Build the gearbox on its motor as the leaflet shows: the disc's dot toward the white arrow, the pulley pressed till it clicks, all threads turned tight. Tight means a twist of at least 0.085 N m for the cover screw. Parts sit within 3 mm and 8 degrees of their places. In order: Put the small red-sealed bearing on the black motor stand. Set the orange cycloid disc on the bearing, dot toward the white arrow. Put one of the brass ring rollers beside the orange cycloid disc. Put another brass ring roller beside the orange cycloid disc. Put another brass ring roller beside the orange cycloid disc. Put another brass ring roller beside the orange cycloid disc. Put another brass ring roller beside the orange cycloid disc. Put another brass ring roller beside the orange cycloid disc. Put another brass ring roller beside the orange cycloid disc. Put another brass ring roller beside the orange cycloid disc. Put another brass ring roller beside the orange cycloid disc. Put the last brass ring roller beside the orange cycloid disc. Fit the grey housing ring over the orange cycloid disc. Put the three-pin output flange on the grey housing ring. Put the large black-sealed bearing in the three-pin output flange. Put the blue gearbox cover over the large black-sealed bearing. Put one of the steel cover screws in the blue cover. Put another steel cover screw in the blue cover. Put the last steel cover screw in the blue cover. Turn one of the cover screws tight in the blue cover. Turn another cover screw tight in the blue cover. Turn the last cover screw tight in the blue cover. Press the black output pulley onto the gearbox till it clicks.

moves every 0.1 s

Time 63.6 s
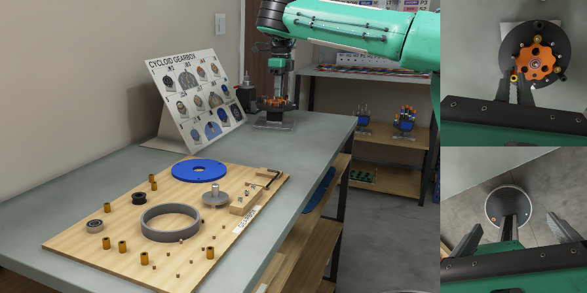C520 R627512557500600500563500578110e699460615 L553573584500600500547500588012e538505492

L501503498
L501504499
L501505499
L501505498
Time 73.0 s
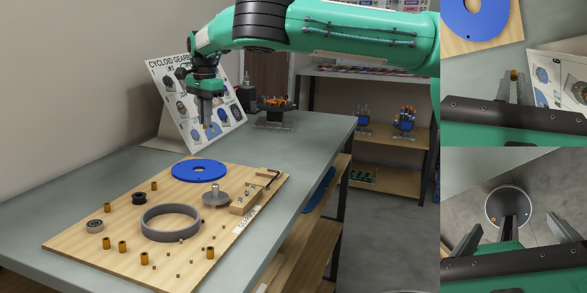C520 R627512556500600500563500578110e699460615 L493578518500600500436500577012e521506431

L528492544
L529491545
L528493543
L528492543
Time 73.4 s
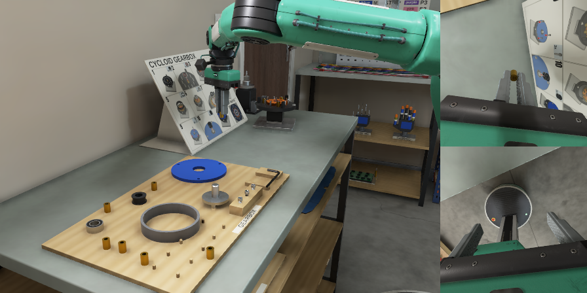C520 R627512556500600500563500578110e699460615 L505575538500600500436500577012e522504447

L528492544
L528492544
L528492543e512495544
L528493543e514496544
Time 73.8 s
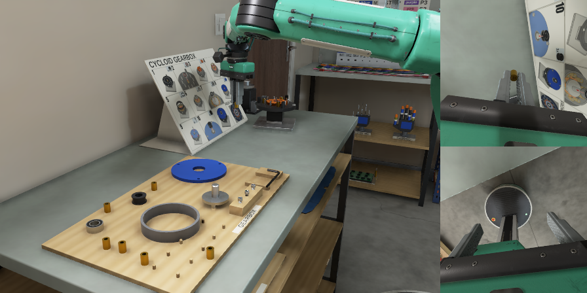C520 R627512556500600500563500578110e699460615 L517572557501600500436501577012e525502465

L528492544
L528493543
L528493543500500501500
L527494543
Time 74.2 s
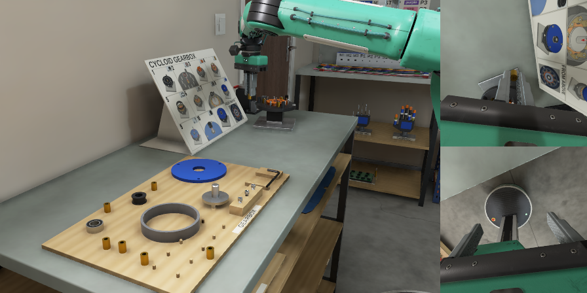C520 R627512557500600500563500578110e699459615 L529570576500600499436501577012e533502484

L528495544
L528496542
L526497538
L522499534
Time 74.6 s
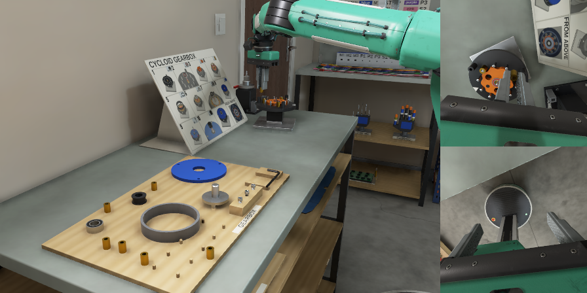C520 R627512557500600500563500578110e699459615 L541568595500600499436501577012e545505502

L517505526
L512509518
L506509509
L502506501
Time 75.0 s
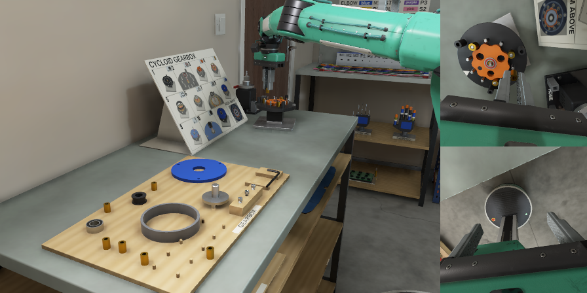C520 R627512557500600500563500578110e699459615 L546572604500600499436501577012e553509511

L500503498501500500500
hold
hold
hold
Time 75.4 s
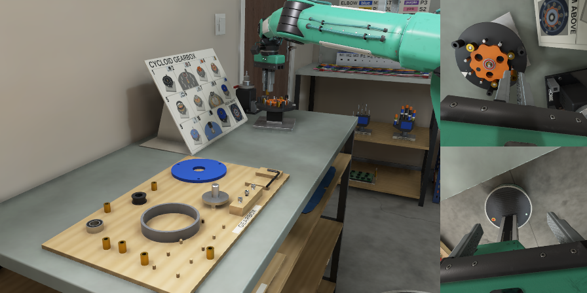C520 R627512557500600500563500578110e699459615 L546573604500600500436500577012e553509511

hold
hold
L500499496
hold
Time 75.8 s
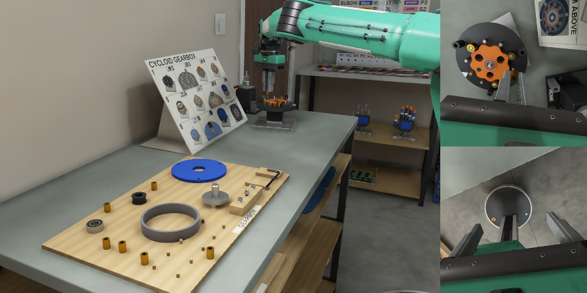C520 R627512557500600500563500578110e699459615 L546573603500600500436500577012e553509510

L499499497
hold
L500499498
hold
L501500498
L501503498
